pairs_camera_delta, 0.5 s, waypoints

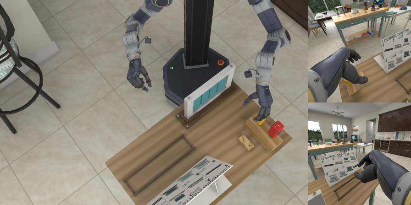R -29 -72 1595, 56 78 29, -42 57 -71, 9, tips 15 30 124, 15 64 125, 6 43 75, -10 40 66, -22 39 60. L 432 39 1558, -36 61 71, -46 -77 44, 68, tips 15 -4 125, 21 -87 126, 4 -88 126, -12 -88 121, -27 -86 110. Base. Camera 1779, -8 -41 -91

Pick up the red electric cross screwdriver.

R: position x=+0 y=+0 z=+0 rotation rx=+0.0 ry=+0.0 rz=+0.0 thumb thumb_x=+0 thumb_y=+0 thumb_z=+0 index index_x=+0 index_y=+0 index_z=+0 middle middle_x=+0 middle_y=+0 middle_z=+0 ring ring_x=+0 ring_y=+0 ring_z=+0 little little_x=+0 little_y=+0 little_z=+0 | L: position x=+142 y=+8 z=+32 rotation rx=-15.9 ry=-25.9 rz=+8.6 grip=-2 thumb thumb_x=+0 thumb_y=-2 thumb_z=+0 index index_x=+0 index_y=+0 index_z=+0 middle middle_x=-1 middle_y=+0 middle_z=+0 ring ring_x=+0 ring_y=+0 ring_z=+0 little little_x=-1 little_y=-4 little_z=-2 | base forward=+0 left=+0 turn_left=+0.0
